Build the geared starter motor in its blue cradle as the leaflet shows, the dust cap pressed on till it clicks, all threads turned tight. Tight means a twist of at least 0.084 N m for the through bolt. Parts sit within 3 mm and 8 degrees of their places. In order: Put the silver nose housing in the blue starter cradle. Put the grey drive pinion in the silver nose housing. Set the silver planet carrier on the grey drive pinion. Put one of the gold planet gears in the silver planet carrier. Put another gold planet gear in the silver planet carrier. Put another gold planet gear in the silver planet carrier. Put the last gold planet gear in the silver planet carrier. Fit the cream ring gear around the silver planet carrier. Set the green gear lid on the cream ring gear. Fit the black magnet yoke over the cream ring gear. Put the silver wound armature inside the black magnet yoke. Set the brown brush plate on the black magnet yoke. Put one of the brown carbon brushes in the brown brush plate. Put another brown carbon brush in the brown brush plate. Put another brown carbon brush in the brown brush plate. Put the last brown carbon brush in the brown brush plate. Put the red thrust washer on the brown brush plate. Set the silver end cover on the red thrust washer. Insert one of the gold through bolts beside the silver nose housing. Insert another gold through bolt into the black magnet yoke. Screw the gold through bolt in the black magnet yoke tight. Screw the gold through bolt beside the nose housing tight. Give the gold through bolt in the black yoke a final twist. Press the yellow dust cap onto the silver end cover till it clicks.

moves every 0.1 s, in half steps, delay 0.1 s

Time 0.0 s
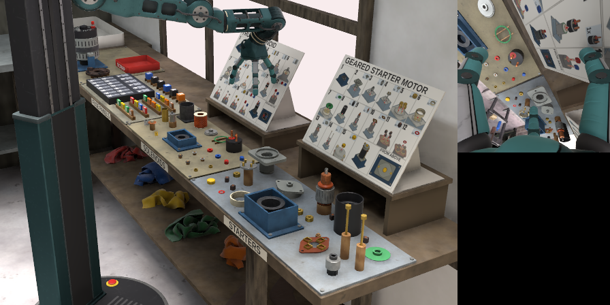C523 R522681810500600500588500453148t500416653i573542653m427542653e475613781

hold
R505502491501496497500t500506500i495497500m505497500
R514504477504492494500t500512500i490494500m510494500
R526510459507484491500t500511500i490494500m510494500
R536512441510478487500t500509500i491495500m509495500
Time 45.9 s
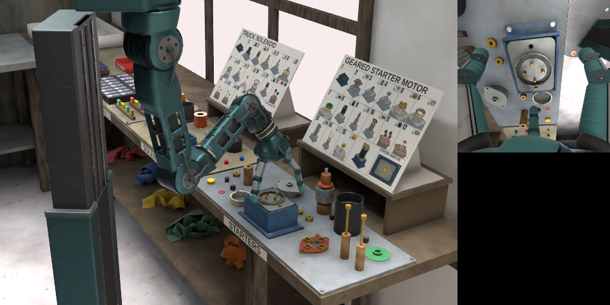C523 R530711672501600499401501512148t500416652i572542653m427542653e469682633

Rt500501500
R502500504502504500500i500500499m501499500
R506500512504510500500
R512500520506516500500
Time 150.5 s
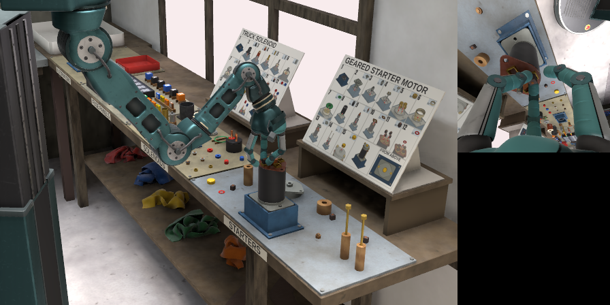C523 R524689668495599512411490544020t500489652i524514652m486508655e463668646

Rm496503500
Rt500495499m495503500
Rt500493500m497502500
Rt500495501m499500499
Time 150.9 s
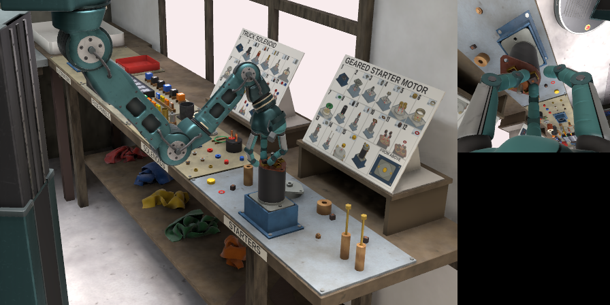C523 R525689668495599512411490544027t500483651i524514652m482510655e463668646

hold
Rt500499501m500500498
hold
Rt500500501
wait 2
R500482500
R496466504
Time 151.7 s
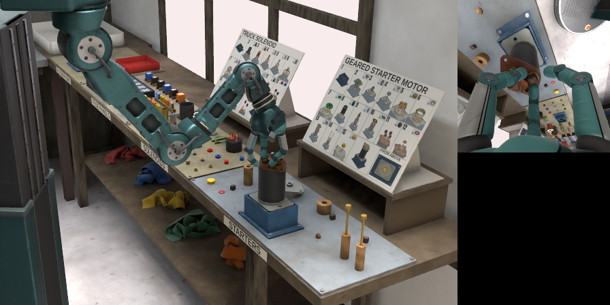C523 R525689668495599512411490544030t500479653i524514652m482511653e463668646

R479464521500496500500
R459474541498492498500
R443502555496488498500
R434530562496484498500
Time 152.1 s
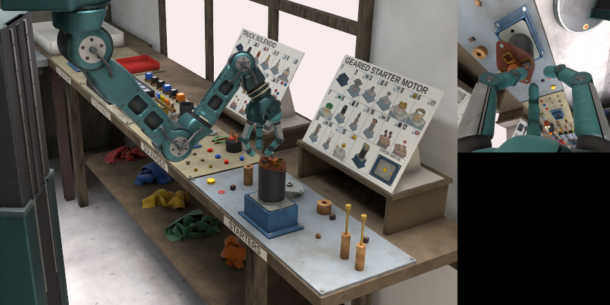C523 R520682672495599511409491542030t500479653i524514652m482511653e464667649

R438544568494482496500
R446550573494482496500
R460552579496482496500
R472552583496482496500
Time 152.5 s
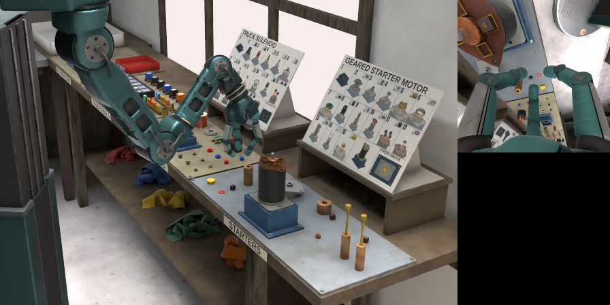C523 R507690687497600506405495530030t500479653i524514652m482511653e452672654

R484550588496482496500
R492550588496482498500
R498558584496486498500
R502566576496488498500
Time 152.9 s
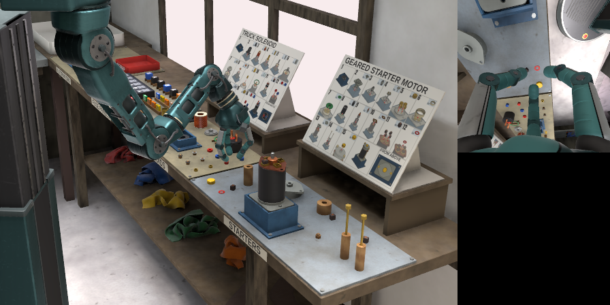C523 R502702706499600502401498516030t500479653i524514652m482511653e448670660

R502574558498492498500
R501578540500494498500
R501566522
R502546508
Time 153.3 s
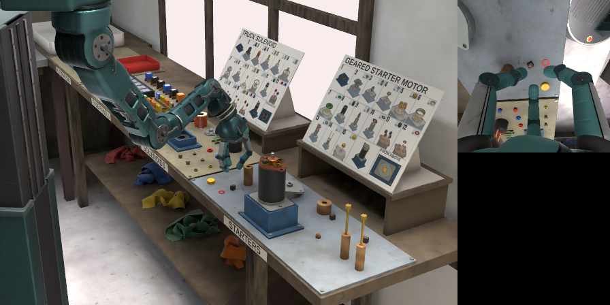C523 R502718719500600499400500509030t500479653i524514652m482511653e448667667

R502524500
hold
hold
hold
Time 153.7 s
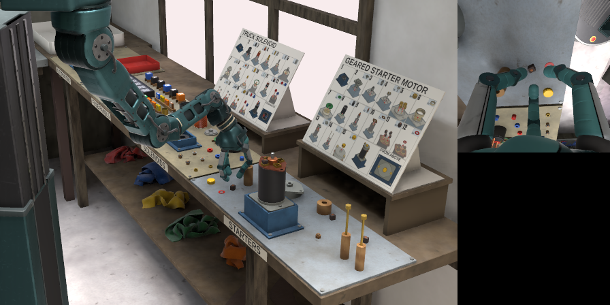C523 R503724720500600500400500509030t500479653i524514652m482511653e448666667

Ri506503500
Ri510506502
hold
Ri510506502
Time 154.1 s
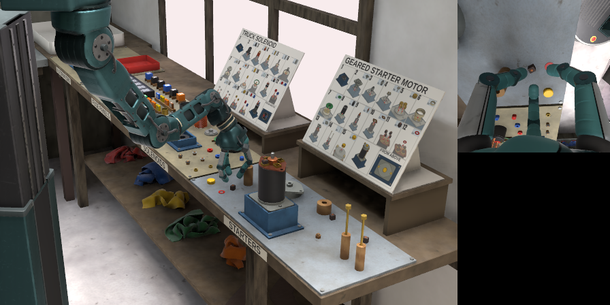C523 R503724720500600500400500509035t500479653i530517653m482511653e448666667

Ri510506501
Ri509505501
Ri508505500
Ri507504499
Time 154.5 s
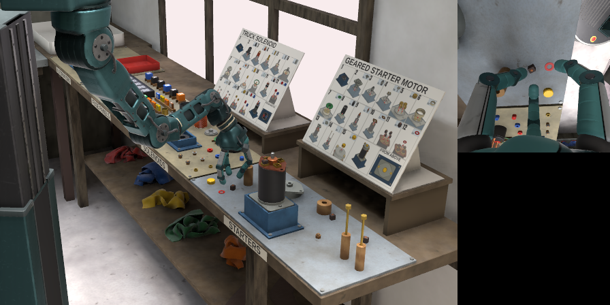C523 R503724720500600500400500509043t500479653i541524655m482511653e448666667

Ri507504499
Ri507504499
Ri507504499
Ri507504498
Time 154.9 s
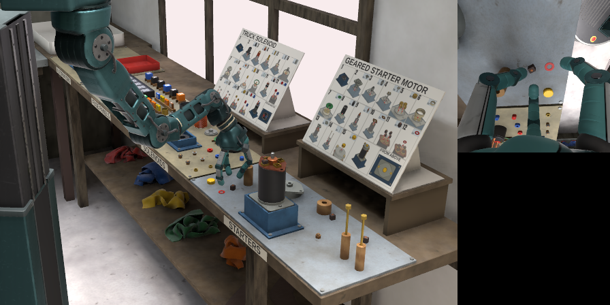C523 R503724720500600500400500509050t500479653i549528654m482511653e448666667

hold
R500504500
R502510500500502500500
R502514498500504500500
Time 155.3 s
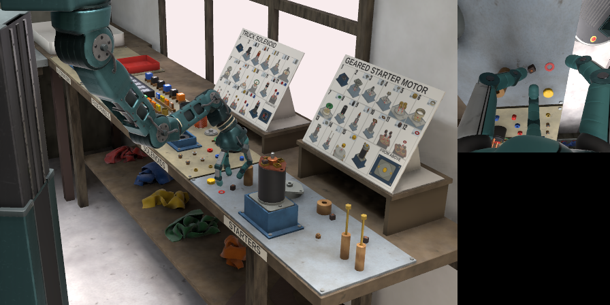C523 R503725720500600500400500509054t500479653i555532652m482511653e448666667

R502518498502504500500
R500522500
R500524498500502500500
R500520500
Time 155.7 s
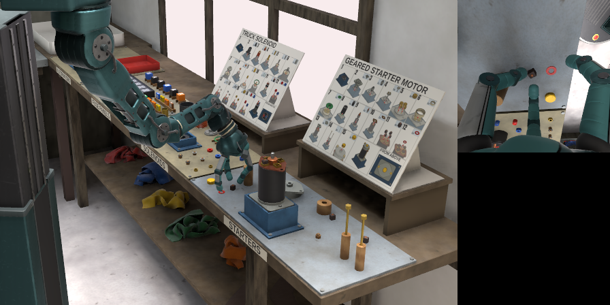C523 R503729720500600500401500512054t500479653i555532652m482511653e448666667

R500516500
R500514500
R500510500
R500508500
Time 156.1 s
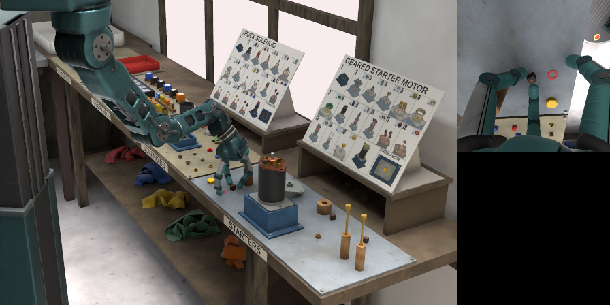C523 R503733720500600500401500512054t500479653i555532652m482511653e449666668

R500508500
R500506500
hold
hold
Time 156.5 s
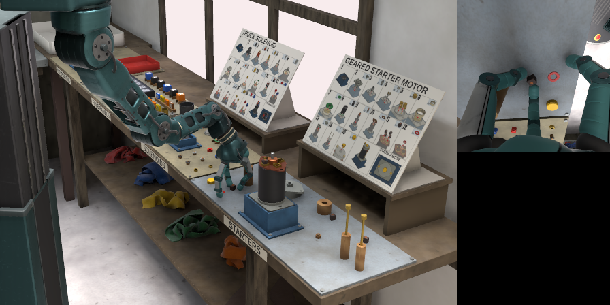C523 R503734720500600500401500512054t500479653i555532652m482511653e449666668

hold
Rt500506501m504498501
hold
Rt500507500m504498501
Rt500505499m506497499
hold
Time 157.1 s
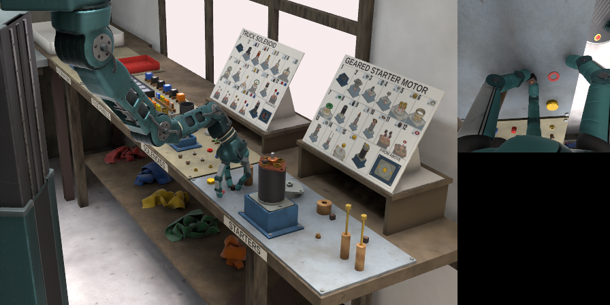C523 R503734720500600500401500512047t500485653i555532652m485509654e449666668

Rt500503499m507496498
Rt500505498m508496497
Rt500506497m508495496
Rt500508496m509495495
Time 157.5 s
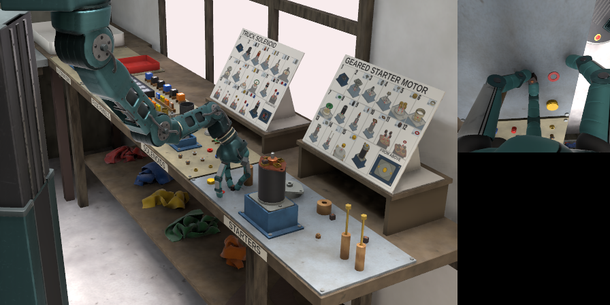C523 R503734720500600500401500512045t500486653i555532652m487507654e449666668

Rt500509496
Rt500509496
hold
R500496500
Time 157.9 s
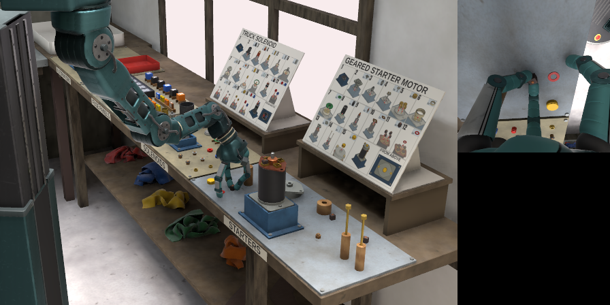C523 R503734720500600500401500512044t500488652i555532652m487508654e449666668

R500482500
R500462498500502500500
R504436494502504500500
R508416488502506502500
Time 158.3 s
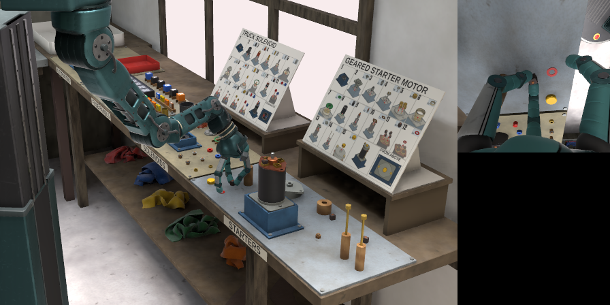C523 R503728720500600501401500513044t500488652i555532652m487508654e448666668

R517410474502508502500
R525410465502510502500
R531416453502512504500
R537422445502512504500
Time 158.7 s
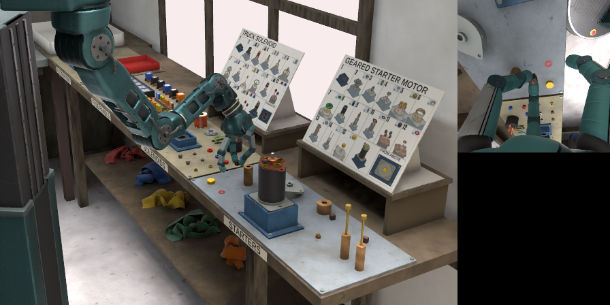C523 R507709714499600503402499520044t500488652i555532652m487508654e450667665

R544430437502514502500
R548438433502514502500
R550446429502512504500
R552452425502512504500
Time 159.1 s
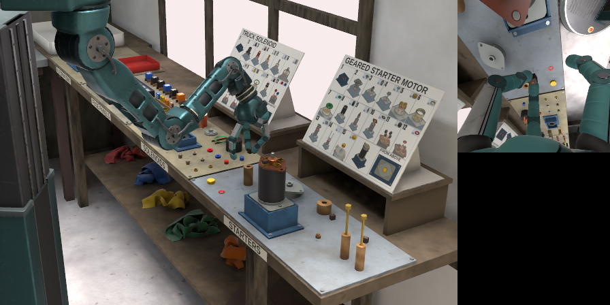C523 R517694700498600505405496530044t500488652i555532652m487508654e457665662

R554456423502512502500
R554460423502512502500
R554468423502510502500
R550478429502508502500
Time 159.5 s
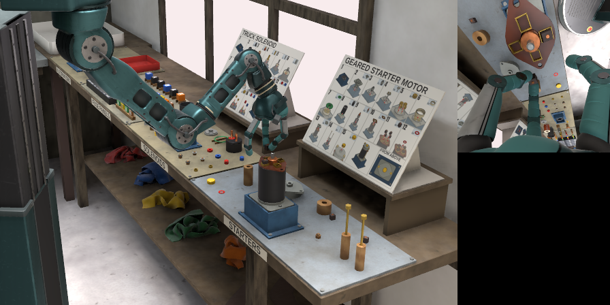C523 R529684683496600508408493538044t500488652i555532652m487508654e467662656

R533502451
R519520474500502500500
R506518490498502500500
hold
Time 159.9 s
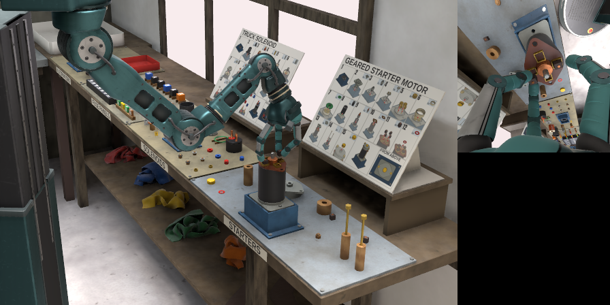C523 R535686674495600509409492541044t500488652i555532652m487508654e471661651

hold
hold
R500504500500504498500
R500510502498506498500
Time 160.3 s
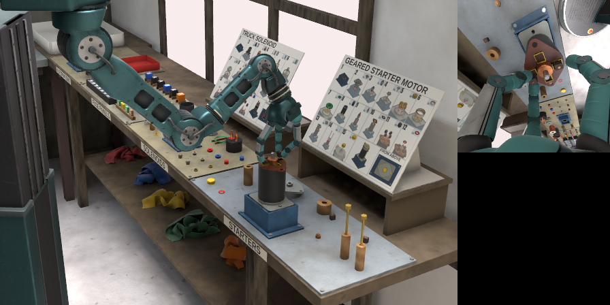C523 R535686674496600508409493541044t500488652i555532652m487508654e471661651

R498514502498504498500
R498516502
hold
hold
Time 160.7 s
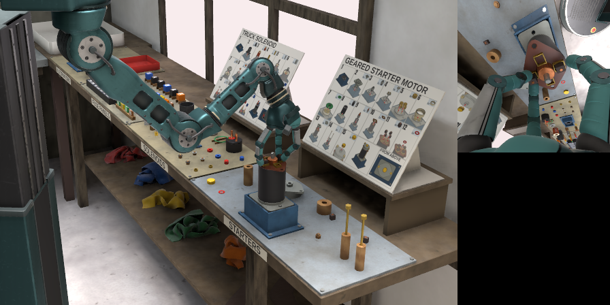C523 R535689674497600507410494544044t500488652i555532652m487508654e470662651

hold
Rt500495499m495503500
R500500500m496502500
Rt500495499m496502500
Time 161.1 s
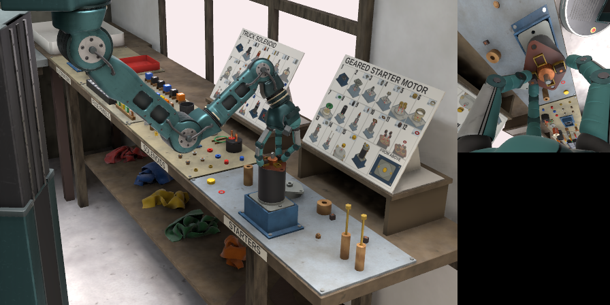C523 R535689674497600507410494544047t500486651i555532652m485509654e470662651

Rt500493500m497502500
Rt500494501m498501499
hold
Rt500499501
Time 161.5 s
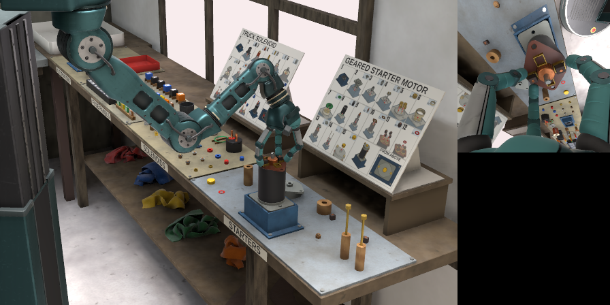C523 R535689674497600507410494544054t500479652i555532652m482511653e470662651

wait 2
R500484500
R502468496
R516458482500494500500
R533460465498488498500
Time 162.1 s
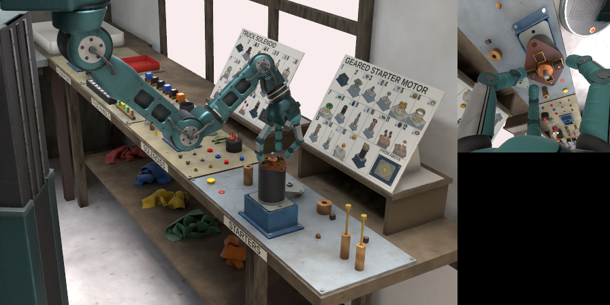C523 R536684673497600507410494543055t500478652i555532652m481511653e471661651

R547482445496482498500
R558506433496476496500
R562520430496472496500
R562524432496472496500
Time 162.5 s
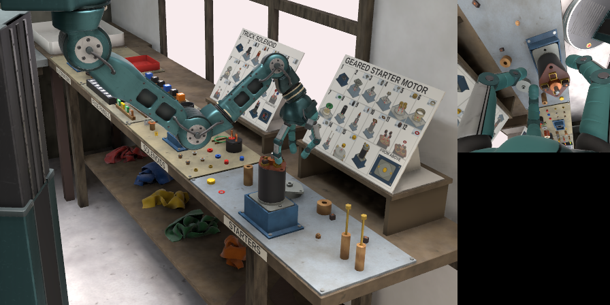C523 R547682661498600504404497529055t500478652i555532652m481511653e477658646

R558526435496476496500
R552524441496480496500
R539518453496486496500
R527512469498492498500
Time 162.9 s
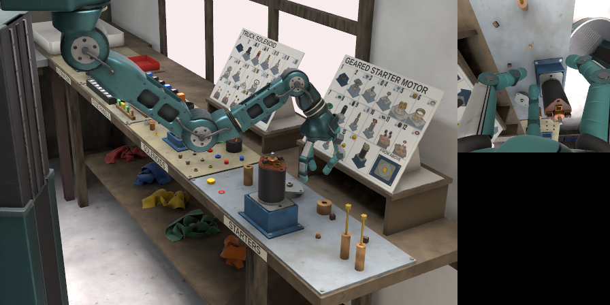C523 R559687647499600501401499512055t500478652i555532652m481511653e482655638

R514506486
R504502496
hold
hold
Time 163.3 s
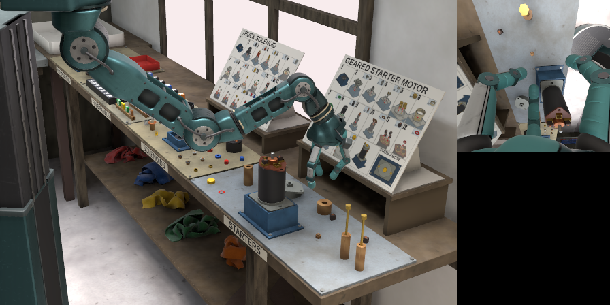C523 R562688644500600500400500510055t500478652i555532652m481511653e483654636

B504500500
B516500500
B532500500
B544500500
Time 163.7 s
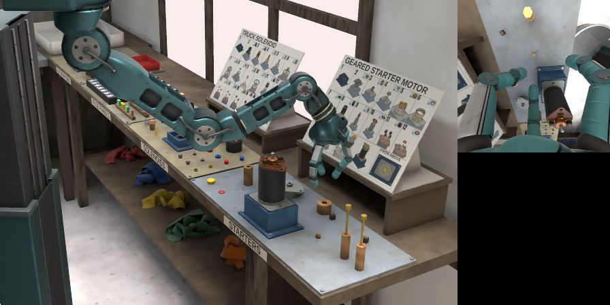C523 R564687644501600500400501510055t500478652i555532652m481511653e486654635

B550500500
B549500500
B541500500
B526500500
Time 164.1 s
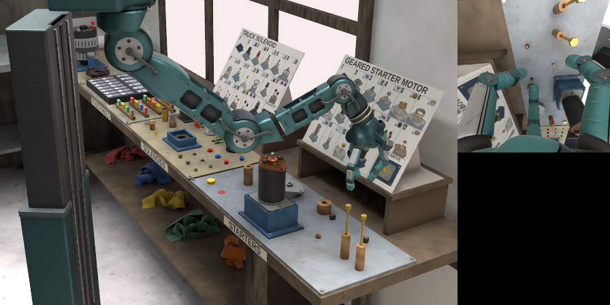C523 R589689643499600500400499510055t500478652i555532652m481511653e506654634

hold
hold
hold
hold
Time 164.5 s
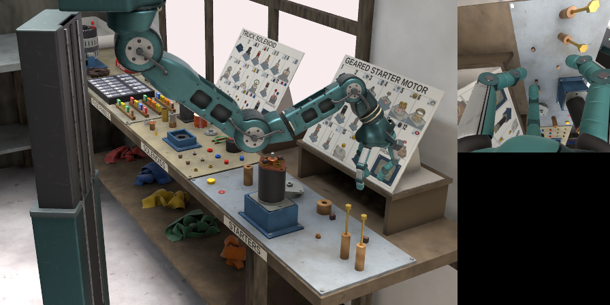C523 R591688643500600500400500510055t500478652i555532652m481511653e513654634

hold
hold
hold
hold
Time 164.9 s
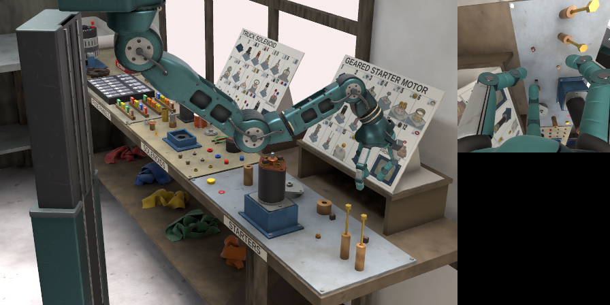C523 R592689642500600500400500510055t500478652i555532652m481511653e513654634

hold
hold
hold
hold
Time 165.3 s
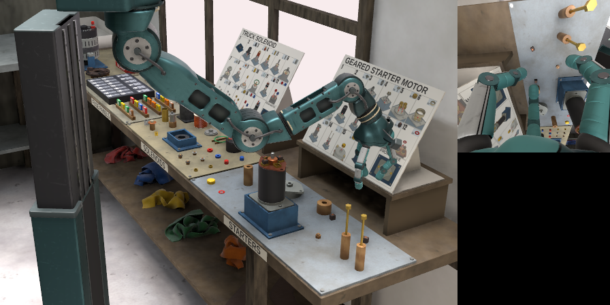C523 R591688643500600500400500510055t500478652i555532652m481511653e513654634

hold
Ri492495500
Ri490494501
Ri491495500
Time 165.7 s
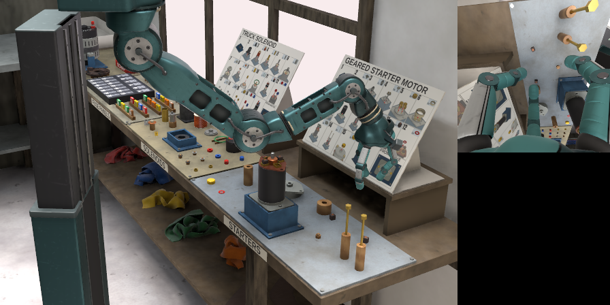C523 R591688643500600500400500510052t500478652i551530652m481511653e513654634

Ri492495501
Ri492496500
Ri493496501
Ri493496500
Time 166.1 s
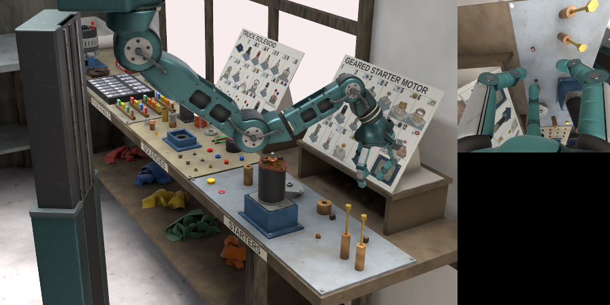C523 R591689643500600500400500510044t500478652i541524653m481511653e513654634

Ri493496500
Ri493496500
Ri493496500
Ri493496500
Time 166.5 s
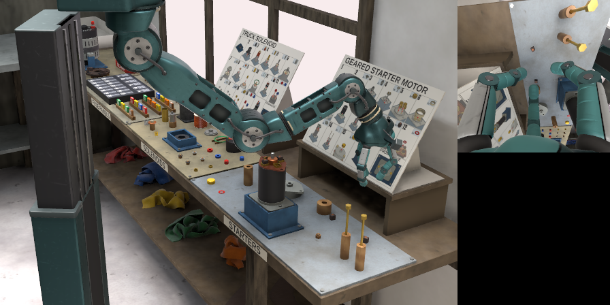C523 R591688643500600500400500510038t500478652i533519653m481511653e513654634

Ri493496500
R500502500i494496499
R500514496500502500500
R500530492
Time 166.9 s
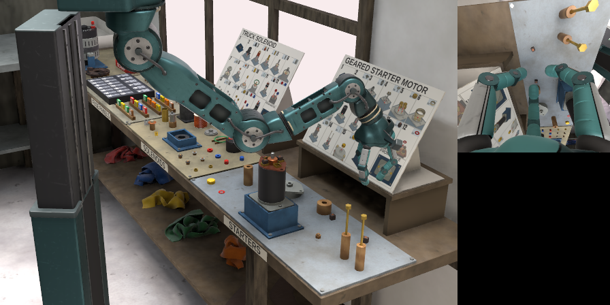C523 R591689642500600500400500510032t500478652i525515653m481511653e513654634

R500548494500502500500
R500558498
R500562500
R500560500
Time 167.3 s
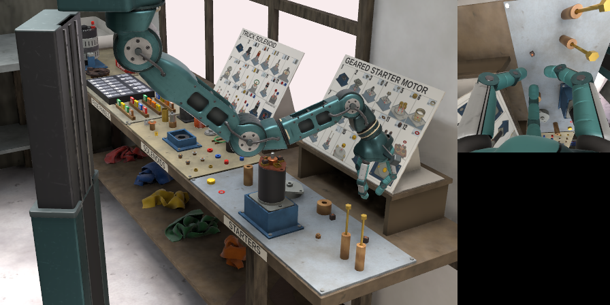C523 R591700641500600500401500511031t500478652i524514652m481511653e511657633

R500560500
R500562500
R500562500
R500560500
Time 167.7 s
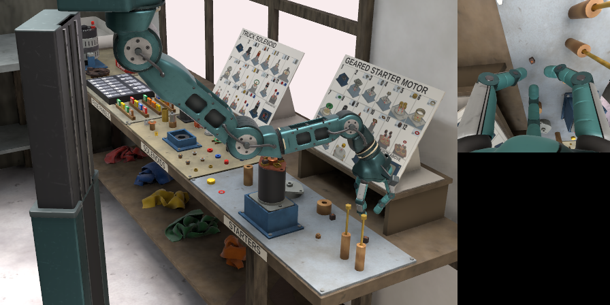C523 R591714641500600500401500511031t500478652i524514652m481511653e509658633

R500560500
R500560500
R500556500
R500550500
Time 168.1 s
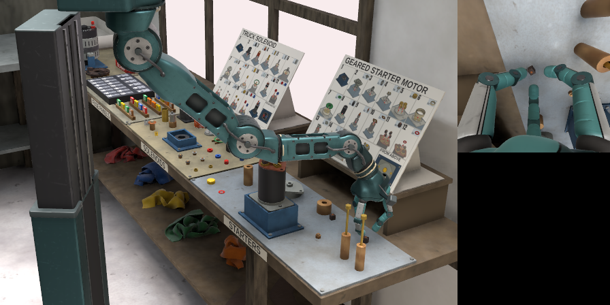C523 R591727641500600500401500511031t500478652i524514652m481511653e510658633

R500536500
R500524500
R500512502
hold
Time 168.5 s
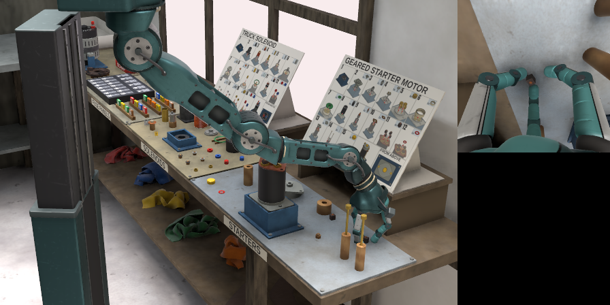C523 R591734641500600500401500511031t500478652i524514652m481511653e512655633

hold
R500500498
Rt500506500m504498500
hold
Rt500506500m505497500
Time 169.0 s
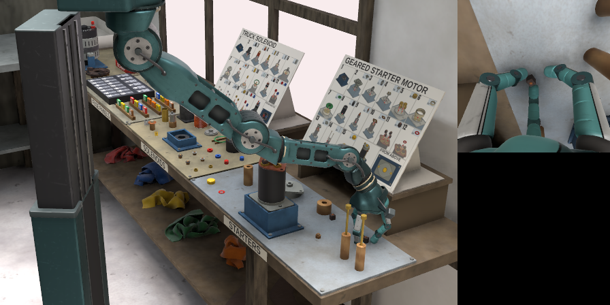C523 R591735641500600500401500511028t500481652i524514652m483510653e512655633

Rm504497500
Rt500503500m504498499
Rt500504499m506496498
Rt500505499m507496498
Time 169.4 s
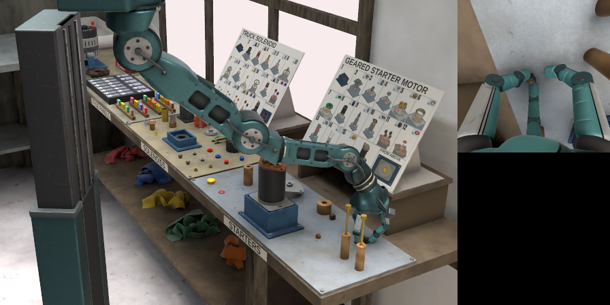C523 R591734641500600500401500511023t500485653i524514652m486508653e512655633

Rt500505498
Rt500506498m508495496
Rt500506497
Rt500507497
hold
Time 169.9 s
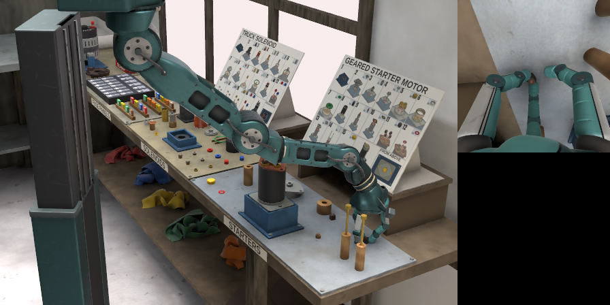C523 R591734641500600500401500511022t500486653i524514652m486508653e512655633

hold
R500496500e500494502
R500482500e500482502
R500464500e500468502
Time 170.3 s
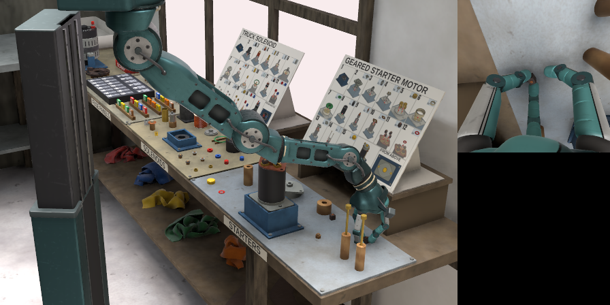C523 R591734641500600500401500511022t500486653i524514652m486508653e512655633

R500458500e500458500
R498462500e502456502
R498472500e502468502
Re500488502
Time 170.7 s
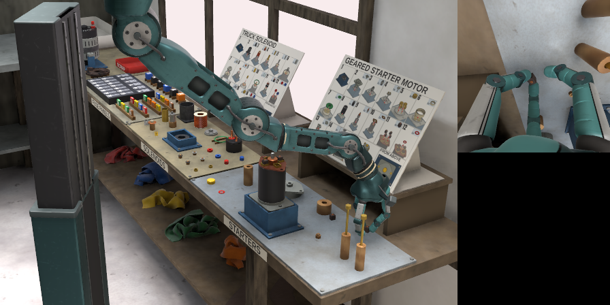C523 R591725641500600500401500511022t500486653i524514652m486508653e512646633

hold
hold
hold
hold
